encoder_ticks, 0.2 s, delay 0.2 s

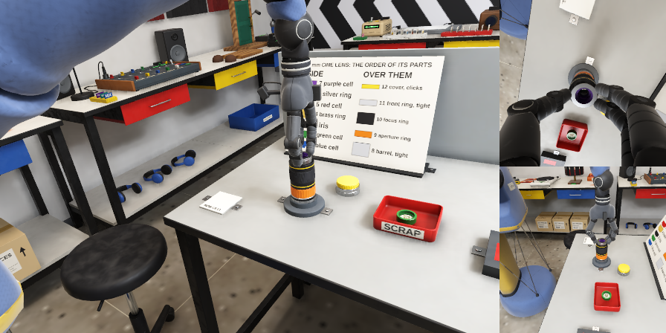R joints -36 120 30 116 -71 17 137, 627 -501 145, 0 1 -100, 100 -2 0, 40, tips 0 -31 176, 15 31 178, -15 31 178. Torso joints 563. Camera -86 -674 468, 83 35 -43, 34 -93 -12
1636,3409,2395,3373,1244,2238,3605,40,0,-31,176,15,31,178,-15,31,178,563

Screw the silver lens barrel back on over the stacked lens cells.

1645,3416,2380,3373,1254,2244,3457,47,0,-34,176,15,35,178,-15,34,178,563
